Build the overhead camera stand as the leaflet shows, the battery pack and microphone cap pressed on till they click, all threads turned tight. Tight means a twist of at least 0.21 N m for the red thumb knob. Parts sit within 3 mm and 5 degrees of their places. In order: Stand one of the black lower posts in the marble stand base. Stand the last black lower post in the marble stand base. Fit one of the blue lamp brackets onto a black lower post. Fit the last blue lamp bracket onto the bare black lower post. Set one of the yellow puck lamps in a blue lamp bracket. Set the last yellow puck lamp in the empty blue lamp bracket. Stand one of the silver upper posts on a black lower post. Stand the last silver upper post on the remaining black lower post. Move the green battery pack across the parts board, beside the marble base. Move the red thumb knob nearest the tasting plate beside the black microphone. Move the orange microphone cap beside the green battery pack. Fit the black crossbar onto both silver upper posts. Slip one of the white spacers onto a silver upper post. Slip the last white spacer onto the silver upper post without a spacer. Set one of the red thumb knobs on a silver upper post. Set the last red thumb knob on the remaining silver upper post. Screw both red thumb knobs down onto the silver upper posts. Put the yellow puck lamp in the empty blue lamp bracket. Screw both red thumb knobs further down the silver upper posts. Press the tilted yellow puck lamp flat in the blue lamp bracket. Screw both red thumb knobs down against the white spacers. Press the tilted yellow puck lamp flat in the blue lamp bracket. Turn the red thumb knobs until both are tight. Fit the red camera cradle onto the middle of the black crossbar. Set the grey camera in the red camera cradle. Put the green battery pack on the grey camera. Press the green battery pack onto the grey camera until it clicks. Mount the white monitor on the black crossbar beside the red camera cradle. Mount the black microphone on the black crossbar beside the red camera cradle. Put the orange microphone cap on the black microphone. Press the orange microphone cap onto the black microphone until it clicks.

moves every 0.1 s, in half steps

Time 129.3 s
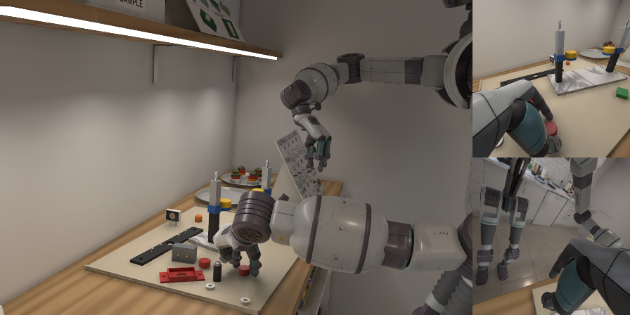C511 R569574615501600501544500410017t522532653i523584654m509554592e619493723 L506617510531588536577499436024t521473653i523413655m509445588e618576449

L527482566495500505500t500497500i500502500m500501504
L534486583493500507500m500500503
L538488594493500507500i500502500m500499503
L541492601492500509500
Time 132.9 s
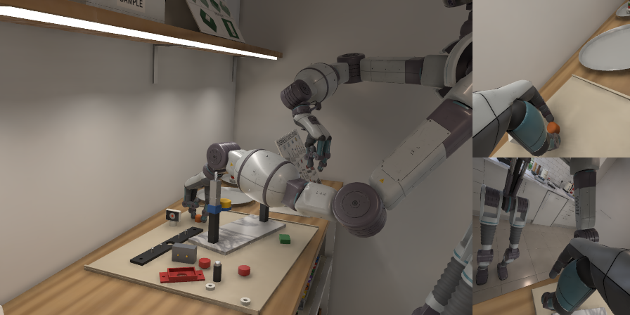C511 R569574615501600501544500410017t522532653i523584654m509554592e619493723 L471618604498600500577501436012t522465653i523420655m509445593e577581514

Lt500496500i501506500
Lt500499500i500503500
Lt500497499i500503499m500500499
L500498498t501493498i501507498m500501496
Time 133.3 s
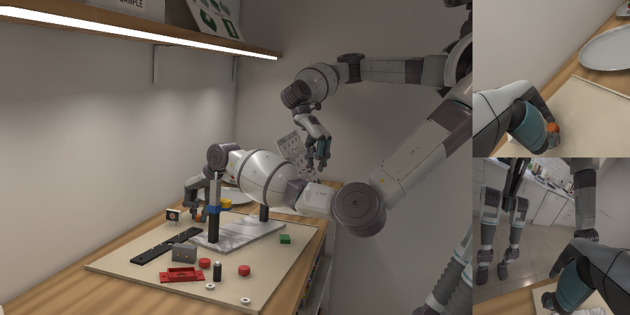C511 R569574615501600501544500410017t522532653i523584654m509554592e619493723 L471618604498600500577501436010t522464654i523423655m509445593e577581514

L500486498t501490497i502509497
L500474500m500500496
L500464502t500490498i501510497m500500496
L500466500m500500496
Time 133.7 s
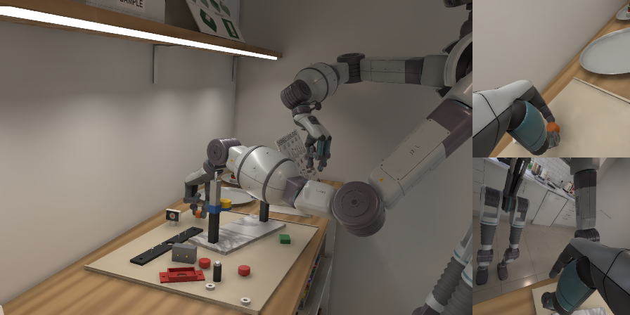C511 R569574615501600501544500410017t522532653i523584654m509554592e619492723 L471614604498600500577501436008t522462653i524424655m509446588e576581514

L498478500m500500496
L500492500
Lt501490498m500500496
hold
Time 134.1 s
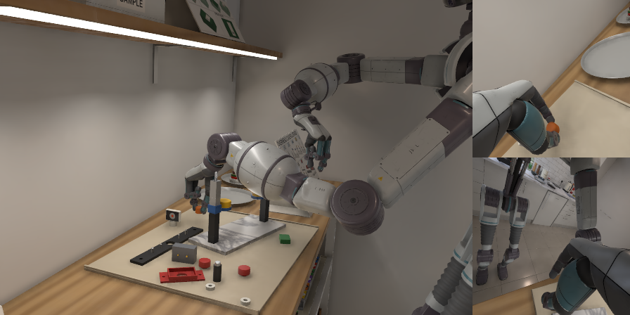C511 R569574615501600501544500410017t522532653i523584654m509554592e619493723 L471611604498600500577501436008t521462653i524424655m509445583e575580514

L500500498m500500496
L512500490
L526500480t502490497m500499498
L547502466
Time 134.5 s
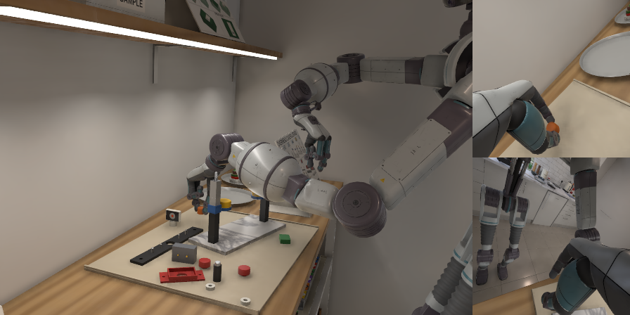C511 R569574616501600501544500410017t522532653i523584654m509554592e619493723 L474611602498600500577501436008t521462653i524424655m509445579e577581511

L563502455
L579504445
L586502438
L591504435
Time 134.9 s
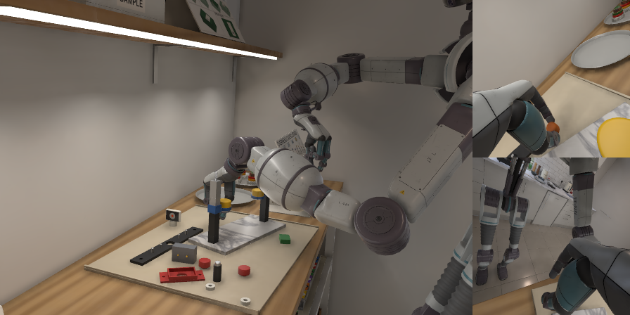C511 R569574615501600501544500410017t522532653i523584654m509554592e619493723 L490611592498600500577502436008t522462653i524424655m509445579e588586496

L591504435
L591504435
L589504433
L588504431498500498500
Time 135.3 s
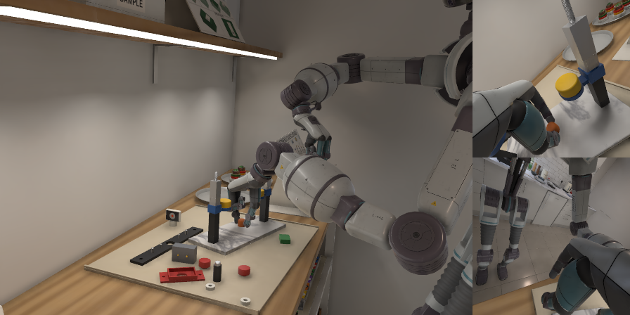C511 R569574616501600501544500410017t522532653i523584654m509554592e619493723 L509612578497600500576502436008t522462653i524424655m509445579e603589478

L583504426
L574506418
L563508410
L549510411
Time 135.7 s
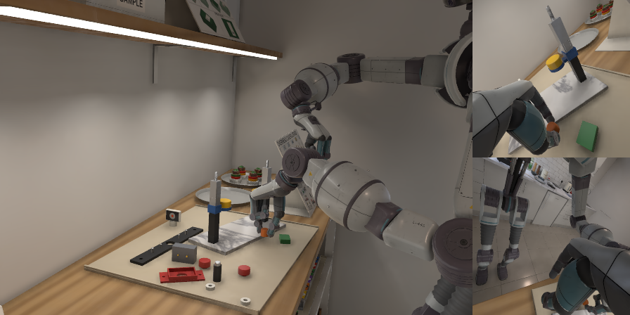C511 R569574616501600500544500410017t522532653i523584654m509554592e619493723 L525613561498600499577501436008t522462653i524424655m509445579e618584459

L535512421
L521518443498500500500
L512522466
L504516487
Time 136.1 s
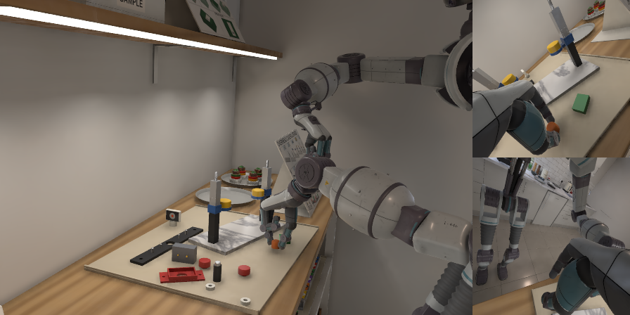C511 R569574615501600501544500410017t522532653i523584654m509554592e619493723 L530617549498600499576501435008t522462653i524424655m509445579e627579448

L501506496
hold
hold
L500502500
L500504500
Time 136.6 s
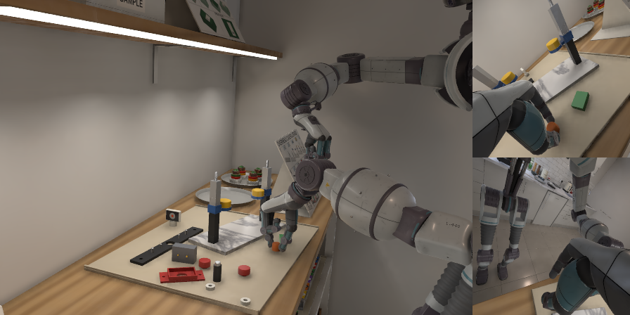C511 R569574615501600501544500410017t522532653i523584654m509554592e619493723 L530617548498600499576501436008t522462653i524424655m509445579e627579448

L500508500500500502500
L500508500t501493498i501507498
L502508500t500498499i500502499
Lt500501500i500499500
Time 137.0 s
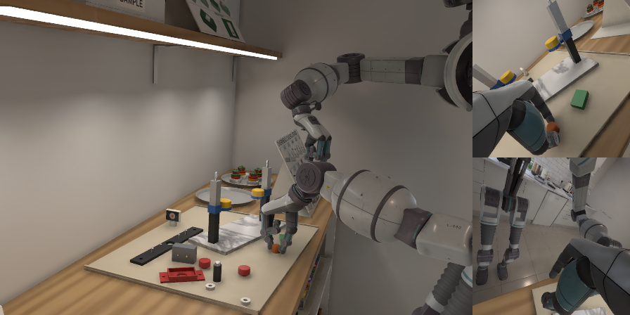C511 R569574615501600501544500410017t522532653i523584654m509554592e619493723 L530619548497600499576501436009t522463653i524423655m509445579e628579448

hold
Lt500501500i500499500
Li500499500
L498500500t500503500i499497500
L491492496t500506500i499492500m500501503
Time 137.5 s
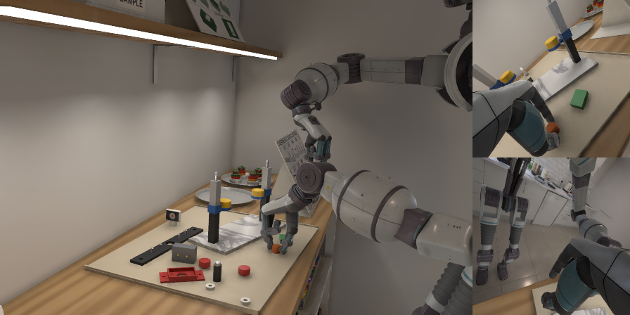C511 R569574615501600501544500410017t522532653i523584654m509554592e619493723 L530619548497600499576501436013t521466653i523421655m509445579e628579448

L480484488502498498500i499491500m500500505
L460480476505496497500t500502500i499495500m500500507
L442484463505496495500t500496500i500502500m499500511
L423488452507494495500t500494500i501507500
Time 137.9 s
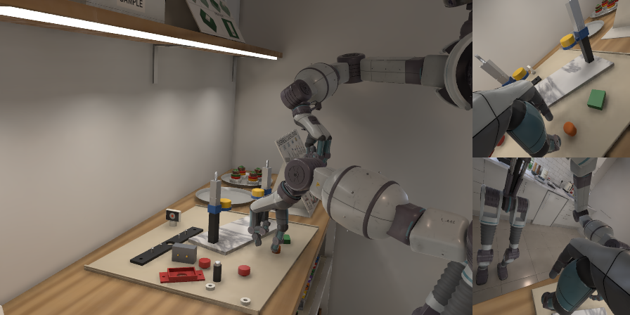C511 R569574616501600501544500410017t522532653i523584654m509554592e619492723 L521615542500600501578501437017t521467653i523416655m508446590e624576447

L410490447509492496500i501510500m500500506
L403492452509492494500t500496500i501505500
L399492463509492494500t500496500i500505500
L396492481509492494500e438506542
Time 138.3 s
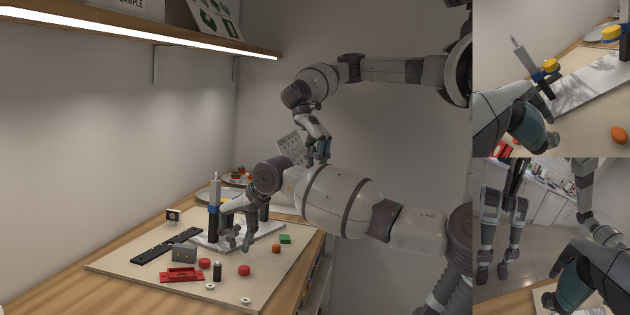C511 R569574615501600501544500410017t522532653i523584654m509554592e619492723 L500613533504600509582501442007t521462653i524424655m509445593e613573448

L394492499509490496500t500496500i500502500
L395492518509490496500t500497499i500503499m500500499
L397492528507492495500t499500500i500501500m499500500
L401494539507492495500t500501500
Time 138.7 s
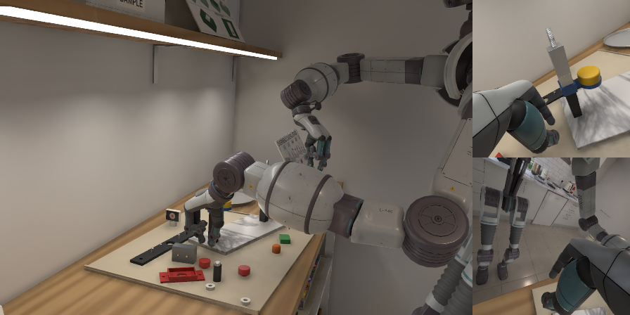C511 R569574615501600501544500410017t522532653i523584654m509554592e619492723 L478611537509598516585501448004t521459653i524426655m508445593e598575461

L406494546509492496500t500497499i500503499m500500499
L416494548507492497500t500499500i500499500m501500500
L429494542504492499500
L447496533504494501500t500501501
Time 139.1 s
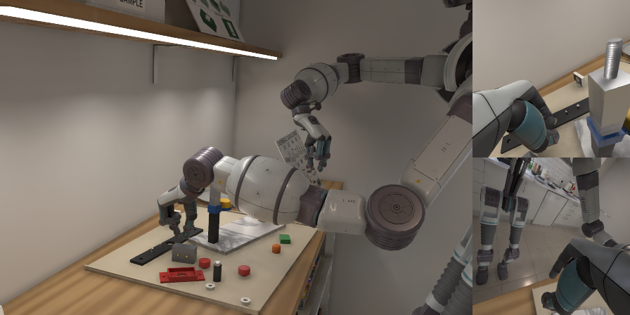C511 R569574616501600501544500410017t522532653i523584654m509554592e619492723 L461610546511597521588500452003t521459653i524426655m509445593e583573477

L465498524504496501500
L483500513
hold
L500500500
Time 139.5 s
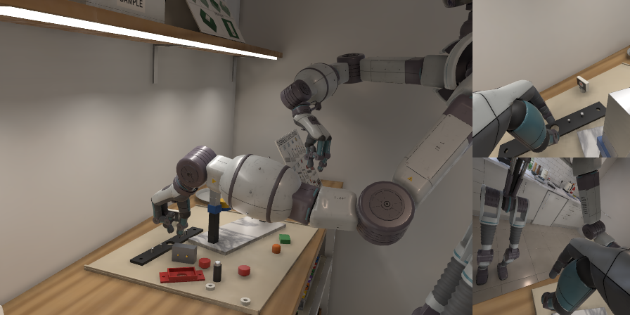C511 R569574615501600501544500410017t522532653i523584654m509554592e619493723 L458610548511597523588501453004t521459653i524425655m509445593e579573482

hold
L500502500
L500512498
L500524498
L500532500
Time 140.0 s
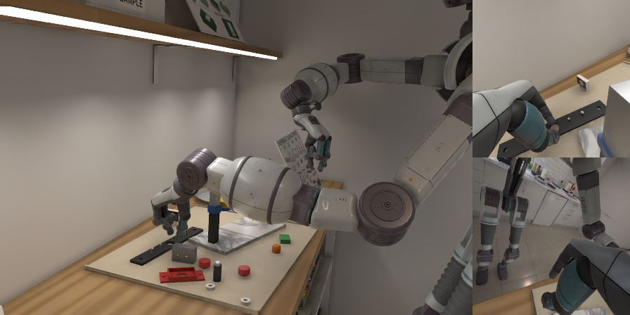C511 R569574616501600501544500410017t522532653i523584654m509554592e619493723 L458612548510597523588501453004t521459653i524425655m509445593e580573482

L500534500
L502530500
L502524500
hold
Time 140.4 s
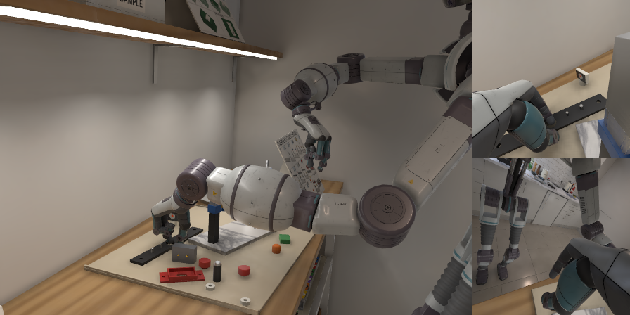C511 R569574615501600501544500410017t522532653i523584654m509554592e619493723 L458618548511597523588501453004t521459653i524425655m509445593e581575483

L498504502
L491504506
L484504509
L479504513
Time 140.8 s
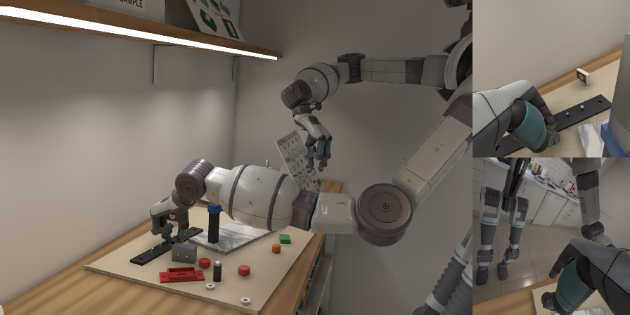C511 R569574615501600501544500410017t522532653i523584654m509554592e619493723 L457618549511597523588501453006t521461654i524426655m509445593e579574485

L477504514t500497499
L475504514t500495499
L475504514
L475504514t499495499i499497501
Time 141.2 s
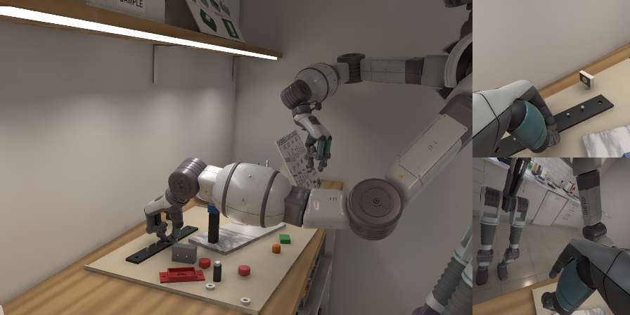C511 R569574615501600501544500410017t522532653i523584654m509554592e619493723 L452618551511597523588501453005t522461654i524427654m509445593e575573489

L475504514t499495499
L476504512t499495499i499497501
L477504512
hold
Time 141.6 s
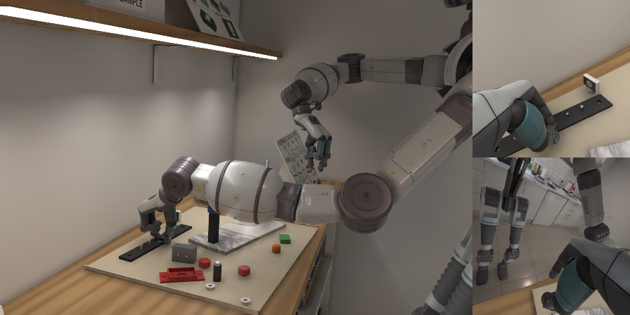C511 R569574615501600501544500410017t522532653i523584654m509554592e619493723 L448618554511597523589501454003t521459653i524425655m509445593e572571493

L498504502
Li500498500
Lt500497499
Li500500499
Lt500498499i500501500
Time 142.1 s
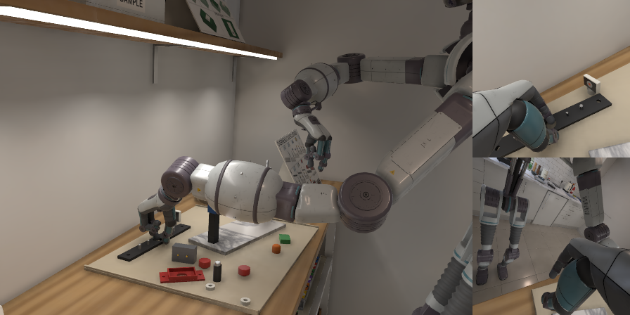C511 R569574615501600501544500410017t522532653i523584654m509554592e619493723 L448618554511597523589501454003t521457653i524424655m509445593e572571493

L498500500t500499499
L498488500t500499500
L500472500
L500462500t500501501
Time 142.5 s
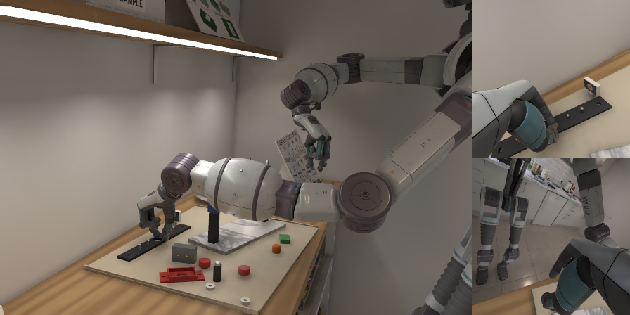C511 R569574616501600501544500410017t522532653i523584654m509554592e619493723 L447615554510597523589502454002t521457653i524425655m509445593e572571493

L502464500t500502501
L502478500
Lt500501500
hold
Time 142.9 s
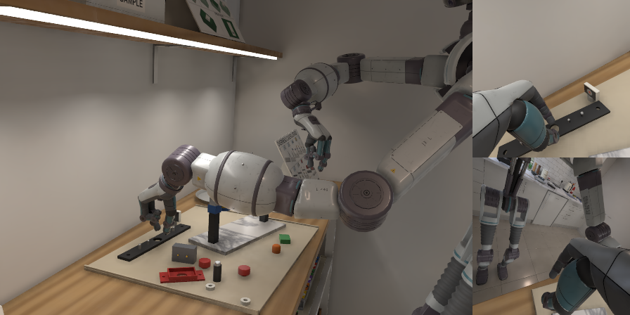C511 R569574615501600501544500410017t522532653i523584654m509554592e619493723 L448611554510597523589501454003t521458653i524425655m509445593e571569492

hold
hold
Lt500506501i499492501
Lt500520503i498476503
Lt500540502i498466502
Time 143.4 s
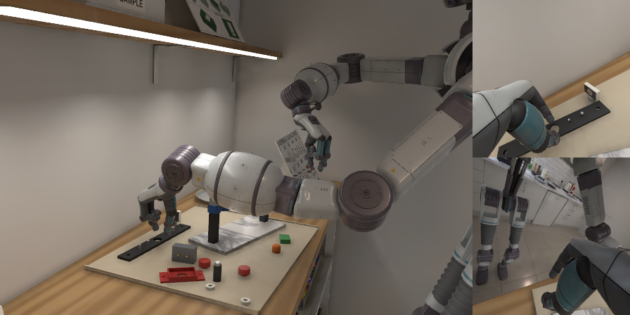C511 R569574615501600501544500410017t522532653i523584654m509554592e619493723 L448611554510597523589502454016t521466655i522415657m509445593e571569492

Lt501544498i499460497
Lt501531496
Lt500519496i500482496
hold
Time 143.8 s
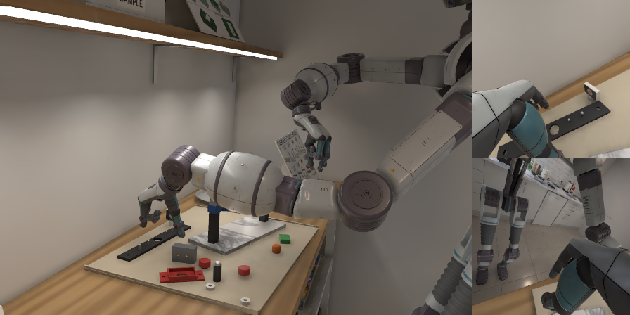C511 R569574615501600501544500410017t522532653i523584654m509554592e619493723 L448611554510597523589501454080t522510653i521374654m509445593e571569492

hold
hold
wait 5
L500500500498500500500t500492502i500503501
L498498502498500502500t500489501i500507501
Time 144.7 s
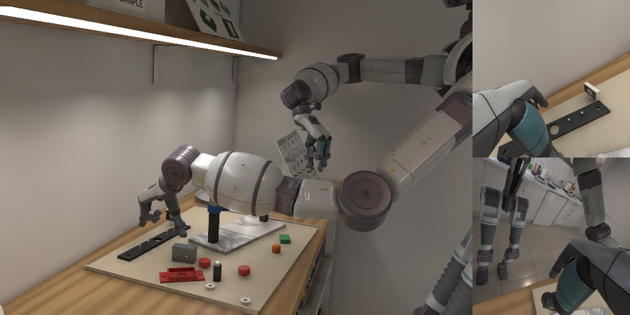C511 R569574615501600501544500410017t522532653i523584654m509554592e619493723 L448611554510597522589501454083t521513652i521373654m509445593e571569492

L498496502498500502500t500487501i500509501
L500498502496500501500t500488500i500510500
L500496500496500501500t500489500i500509500
L498496502495500503500t500489500i500510500
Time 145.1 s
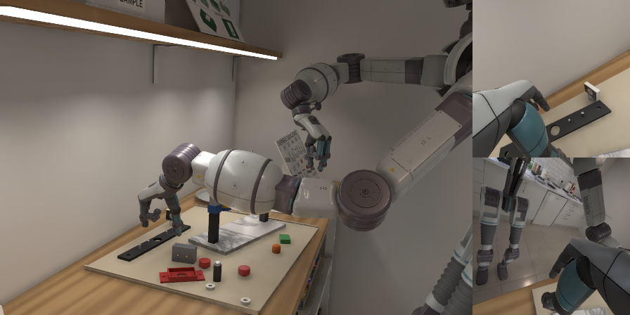C511 R569574615501600501544500410017t522532653i523584654m509554592e619493723 L447610554509598520589501453060t521496653i522386655m509445593e571569492

L498494502495498503500t500491497i500510499
L498494502493498503500t501490491i500511493
L496494501493500503500t502489484i501510488
L495494503493500505500t502491485i502509484
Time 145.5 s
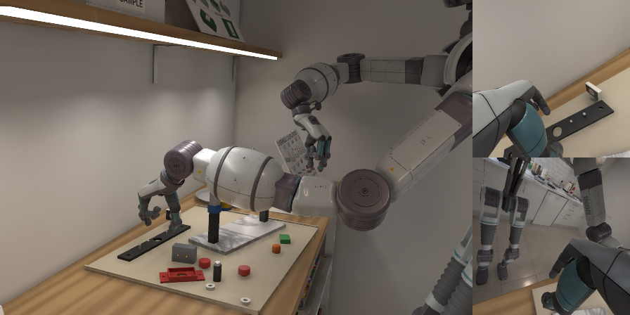C511 R569574615501600501544500410017t522532653i523584654m509554592e619493723 L447609554507598516589501454038t523481644i522401648m509445593e570569492

L497496504491500504500t501495490i501503492
L497494504491500504500i500500499
L495492503491500504500i501501497
L495494503491498504500
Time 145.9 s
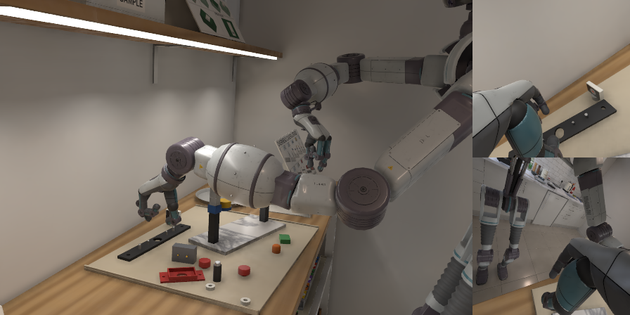C511 R569574615501600501544500410017t522532653i523584654m509554592e619493723 L446608555504599510589501454031t524476634i524405639m509445593e570568492

L495498503491498504500
L497500504491500504500
L497500504491500504500
L498502502493500503500
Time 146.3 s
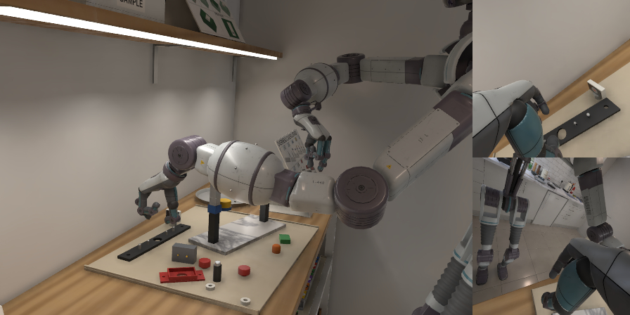C511 R569574615501600501544500410017t522532653i523584654m509554592e619493723 L445608555500600503589501455030t524476634i525407636m509445593e569568492

L498508502495500503500
L498512502495500503500
L500514502
L500510502
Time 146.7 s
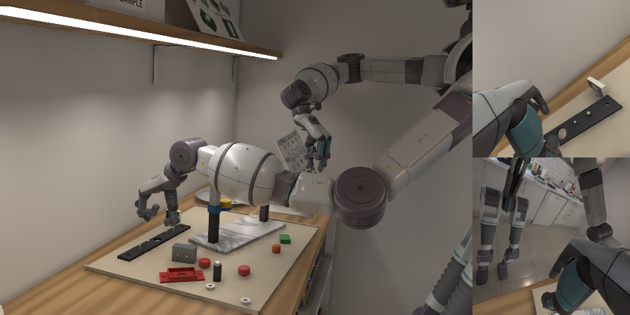C511 R569574615501600501544500410017t522532653i523584654m509554592e619493723 L444610555499600500589501455030t524476634i525407636m509445593e569568493

L500508500498500500500
L500508500
hold
hold
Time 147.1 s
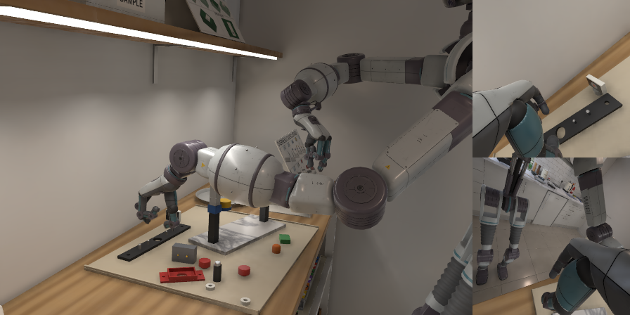C511 R569574615501600501544500410017t522532653i523584654m509554592e619493723 L444611555499600499589501455030t524476634i525407636m509445593e569568494

hold
L500514500
L500530498
L502546500
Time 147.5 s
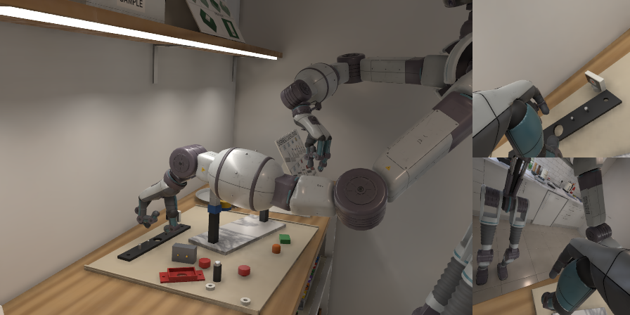C511 R569574615501600501544500410017t522532653i523584654m509554592e619493723 L445615555499600499589501455030t524476634i525407636m509445593e570569494

L500546500
L502542500
L500532500
L500518500
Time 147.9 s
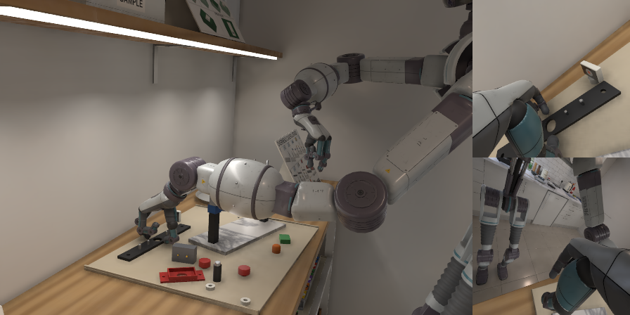C511 R569574615501600501544500410017t522532653i523584654m509554592e619493723 L444623555499600499589501455030t524476634i525407636m509445593e571571496

hold
L502502500
Lt500499499i500502500
Lt500496499i500506500
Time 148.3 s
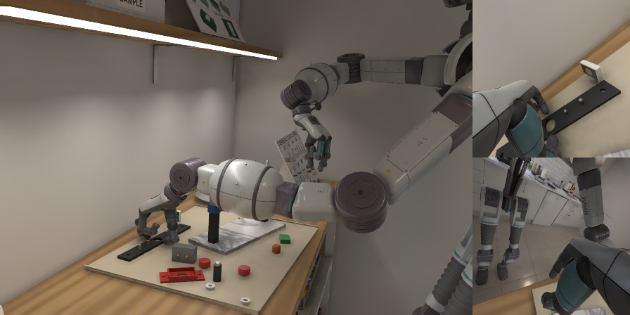C511 R569574615501600501544500410017t522532653i523584654m509554592e619493723 L445623555499600499589501455029t524476634i525407635m509445593e571571496

L500502500
hold
Lt501496500i501505500
Li501505500
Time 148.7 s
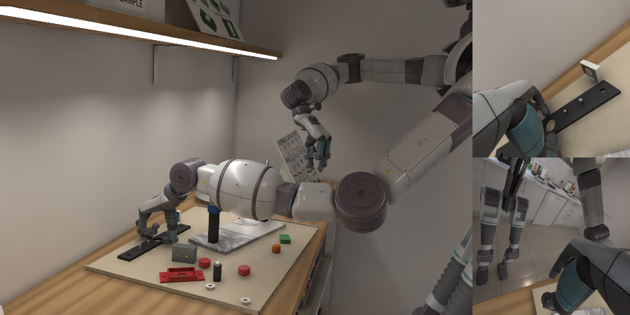C511 R569574615501600501544500410017t522532653i523584654m509554592e619493723 L445623555499600499589501455022t524471634i525413635m509445593e571571496

Lt500497500i500505500
Lt500500499i500502499
Lt501496498i501505498m500500497
Lt501492497i502509496m500501496
Lt501491498m500501496
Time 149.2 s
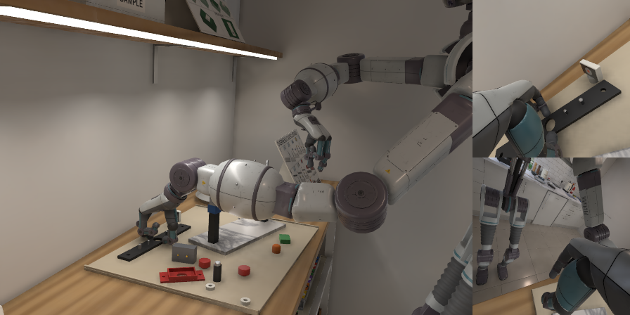C511 R569574615501600501544500410017t522532653i523584654m509554592e619493723 L445623555499600499589501455019t525470633i526415635m509446590e571571496

Lt500490497i501511497m500500496
Lm500500496
Lm500500496
Lt501490497i502511496m500500496
